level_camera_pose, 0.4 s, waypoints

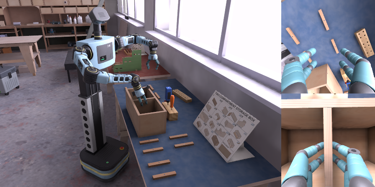R 18 740 1382, 32 94 8, 25 -1 -97, 9, tips 18 -13 129, 19 13 131, -19 13 131, -19 -12 130. L 111 615 1858, 0 100 -1, 98 0 -18, 60, tips 18 38 131, 19 -38 131, -19 -38 131, -19 38 131. Base. Camera 1735, 0 43 90, 100 1 0
R505685595532594508525499403009t500500500i500500500m500500500r500500500 L528654714500600499598500482060t500500500i500500500m500500500r500500500 B500500500

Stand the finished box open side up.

R503682596532595508525500403040t500484501i500518500m500518500r500484500 L528654715500600499598500482060i500499500
